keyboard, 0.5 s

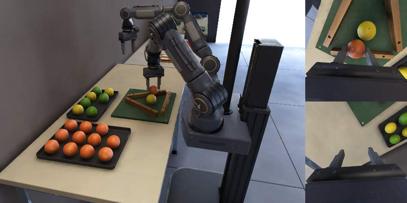R -148 398 1390, 0 100 0, -68 0 -73, 68. L 9 553 1184, 0 100 -1, -95 0 -30, 53. Base. Camera 628, 0 48 88, 100 -1 0

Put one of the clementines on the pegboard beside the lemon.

L> f28 w1 z15
